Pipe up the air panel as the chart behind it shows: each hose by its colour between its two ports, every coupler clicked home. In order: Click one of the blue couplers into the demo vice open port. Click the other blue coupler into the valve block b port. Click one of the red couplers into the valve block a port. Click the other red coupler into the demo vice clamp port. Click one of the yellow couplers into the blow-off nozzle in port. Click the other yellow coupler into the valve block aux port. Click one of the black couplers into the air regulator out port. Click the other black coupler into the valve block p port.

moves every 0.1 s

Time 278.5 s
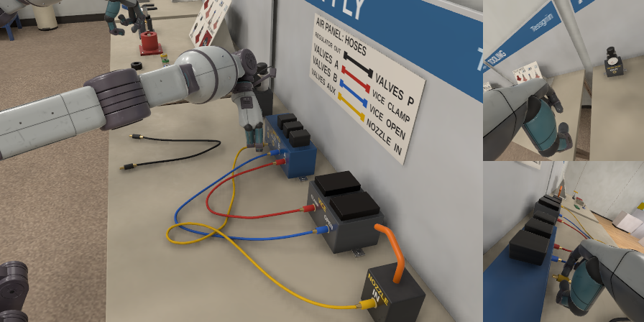C534 R510661507513599497502496400000t525542633i529569635m509556579e433592448 L403598585500600500435500424013t524465633i526418635m508446593e285581607

R504500501
hold
hold
R500499500500500499500
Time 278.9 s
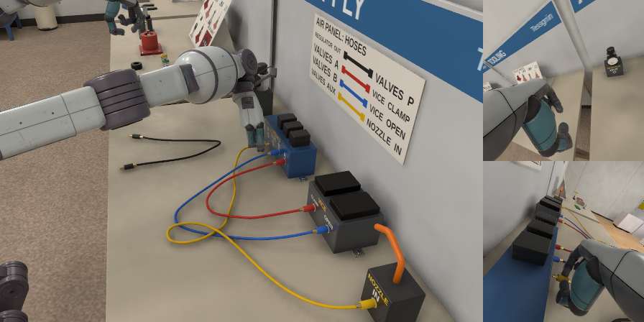C534 R511661507514599497503496400000t525542633i529569635m509556579e433592449 L403598585500600500435500424013t524465633i526418635m508446593e285581607

hold
hold
hold
hold
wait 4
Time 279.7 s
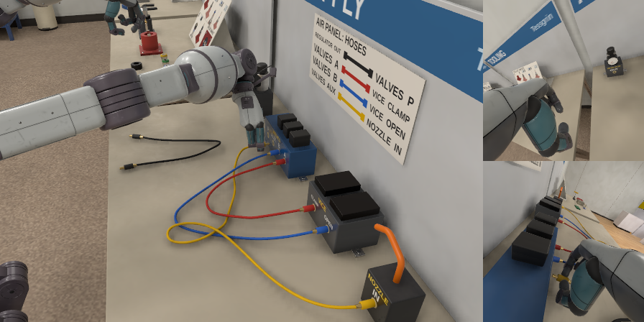C534 R511661507515599497503496400000t525542633i529569635m509556579e433592448 L403598585500600500435500424013t524465633i526418635m508446593e285581607

hold
hold
hold
hold
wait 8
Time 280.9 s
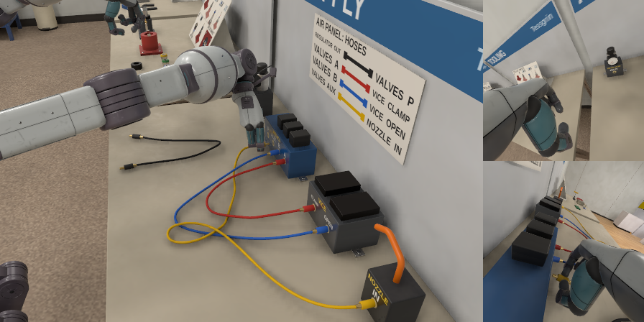C534 R511661507515599497503496400000t525542633i529570635m509556579e433592448 L403598585500600500435500424013t524465633i526418635m508446593e285581607

hold
hold
hold
hold
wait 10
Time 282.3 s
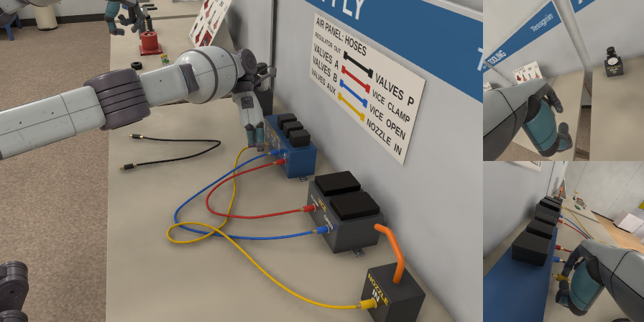C534 R511661507515599497503496400000t526542633i529570635m509556579e433592448 L403598585500600500435500424013t524465633i526418635m508446593e285581607

hold
hold
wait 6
R501501502
R503501503
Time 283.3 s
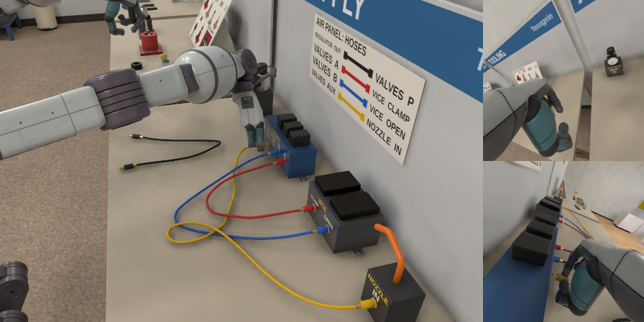C534 R511661507515599497503496400000t526543633i529570636m509556579e433592449 L403598585500600500435500424013t524465633i526418635m508446593e285581607

R505501504
R506500504500499500500
R507500502500496501500
R507500500499492502500
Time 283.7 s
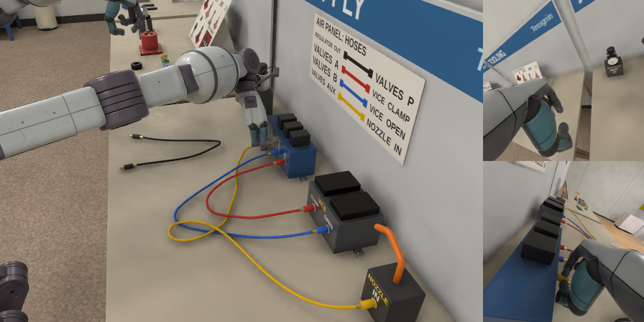C534 R513661509514599497505496400000t526542633i529570636m509556579e431595452 L403598585500600500435500424013t524465633i526418635m508446593e285581607

R505500499499491502500
R503499498500492501500
hold
R502499500500499500500
